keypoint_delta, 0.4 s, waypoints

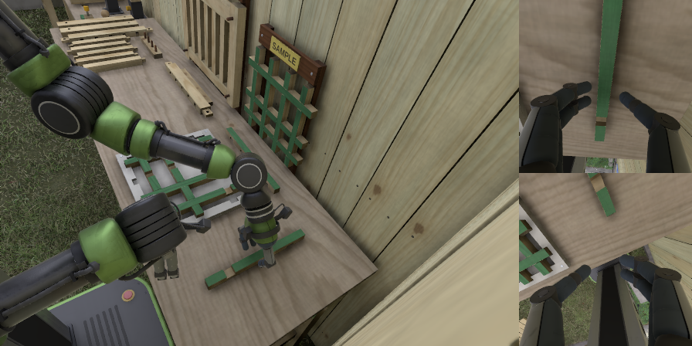R -121 589 296, -1 100 0, 19 0 -98, 41, tips 0 -30 145, 12 28 146, -12 29 147. L 67 671 359, 0 100 0, 54 0 -84, 39, tips 0 29 145, 12 -28 147, -12 -28 147. Base. Camera 721, 8 73 68, 99 -11 0

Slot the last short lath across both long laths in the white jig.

R500500500500500495500500505t500501500i500499500m500500500 L500527501487501521513501481t500483497i500515498m500515498 B500500500
